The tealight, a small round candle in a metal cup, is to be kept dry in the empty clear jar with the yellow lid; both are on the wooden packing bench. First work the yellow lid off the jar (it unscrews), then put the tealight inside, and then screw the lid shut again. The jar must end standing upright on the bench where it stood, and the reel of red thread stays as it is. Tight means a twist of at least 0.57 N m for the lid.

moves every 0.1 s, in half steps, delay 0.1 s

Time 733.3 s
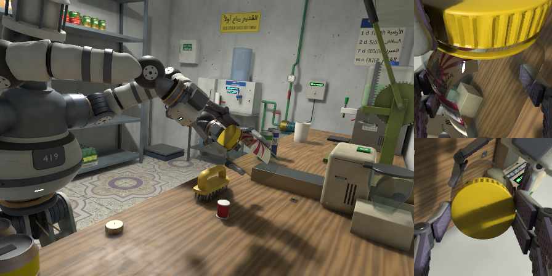C512 R515533413578558525525436573067e405503382 L533546416555520419445582483083e467505512

R500502500408430471500
R501500502407432469500 L500502500
R501498502406430470500
R498498501407430469500
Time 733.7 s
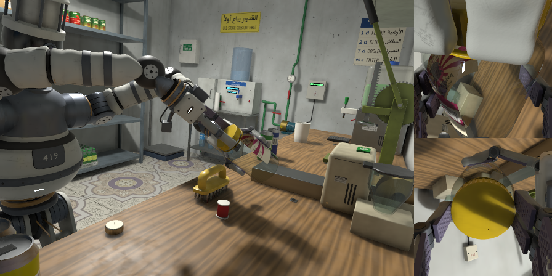C512 R515533412578558525474493596067e405506380 L533546416555520419445582483083e467504512

R500498500407430469500
R501500502407432469500
R501498502407430469500
R501500502407430469500
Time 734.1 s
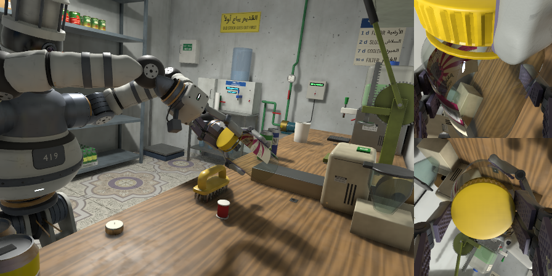C512 R515533412578558525440556558067e406507379 L533546416555520419445582483083e467504512

R500500500407430469500e504514491
R500500500407432469500
R501500502407432469500
R501498502407432469500
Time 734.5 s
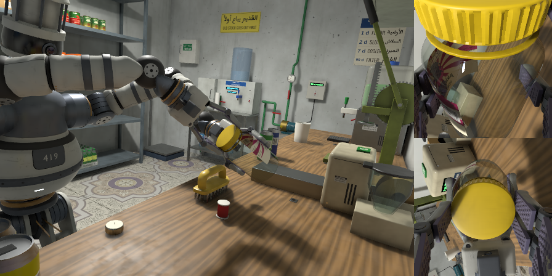C512 R515533412578558525445582483067e406510378 L533546416555520419445582483083e467505512

R501500502418440472500
R501502502435452479500
R501502502462470488500
hold
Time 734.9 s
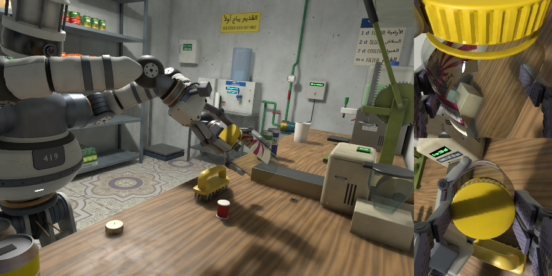C512 R515533412578557525479561424067e407510378 L533546416555520419445582483083e467505512

hold
R501500502500500500500
hold
R495496498
R481488494
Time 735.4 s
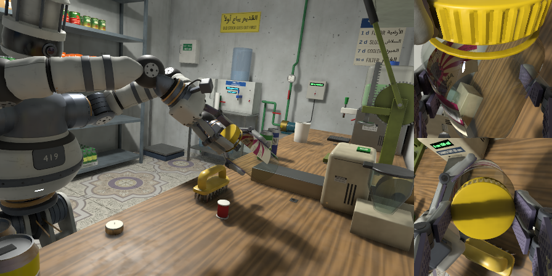C512 R515533412578558525485556419067e407510378 L533546416555520419445582483083e467504512

R460484489497498508500e476486472
R439490482492496520500
R430514482487492531500
R435544487483490538500
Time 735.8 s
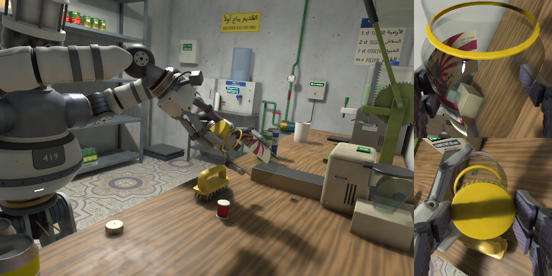C512 R506530410573564524482552417067e403507373 L533546416555520419446582483083e467504512

R442564492483490538500
R444570491483492538500
R443570489483492538500
R444570491483492538500
